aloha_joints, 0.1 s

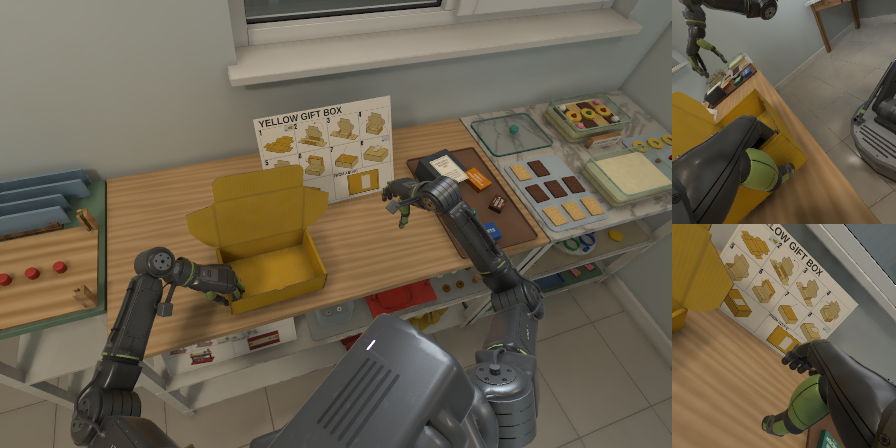R joints 44 47 -25 104 46 -85 24, 549 -307 176, 4 0 -100, 100 5 4, 77, tips 15 1 124, 21 93 126, 4 93 125, -12 94 122, -27 91 108. L joints 46 35 -41 79 95 -88 -68, 469 158 55, -9 -12 -99, 13 98 -13, 3, tips 15 -39 124, 21 -58 126, 3 -55 125, -12 -53 121, -27 -52 109. Torso joints 392. Base. Camera 28 94 980, 53 -24 -82, -31 -95 7
[0.805, 0.611, -0.711, 1.381, 1.656, -1.541, -1.186, 0.03, 0.015, -0.039, 0.124, 0.021, -0.058, 0.126, 0.003, -0.055, 0.125, -0.012, -0.053, 0.121, -0.027, -0.052, 0.109, 0.771, 0.825, -0.434, 1.810, 0.802, -1.490, 0.426, 0.81, 0.015, 0.001, 0.124, 0.021, 0.093, 0.126, 0.004, 0.093, 0.125, -0.012, 0.094, 0.122, -0.027, 0.091, 0.108, 0.392, 0.000, 0.000, 0.000]

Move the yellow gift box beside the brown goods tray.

[0.804, 0.612, -0.709, 1.383, 1.657, -1.539, -1.188, 0.00, 0.013, -0.070, 0.108, 0.020, -0.038, 0.117, 0.005, -0.046, 0.121, -0.012, -0.049, 0.119, -0.027, -0.050, 0.108, 0.771, 0.825, -0.433, 1.809, 0.803, -1.488, 0.425, 0.81, 0.015, 0.001, 0.124, 0.021, 0.094, 0.125, 0.004, 0.093, 0.125, -0.012, 0.093, 0.122, -0.028, 0.095, 0.107, 0.392, 0.005, -0.057, -0.001]
